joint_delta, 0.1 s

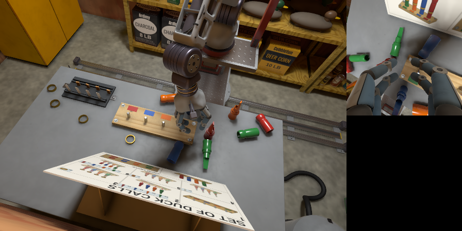R joints 10 25 111 27 42 37, 820 -12 968, 14 29 -95, 41 -89 -21, 28, tips 18 -22 147, 18 22 147, -18 22 147, -18 -22 147. Torso joints 399. Camera 1188 -26 1583, -52 -8 -85, -26 96 6

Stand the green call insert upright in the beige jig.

R451592336370709716503t500499500i500501500m500502500r500498500
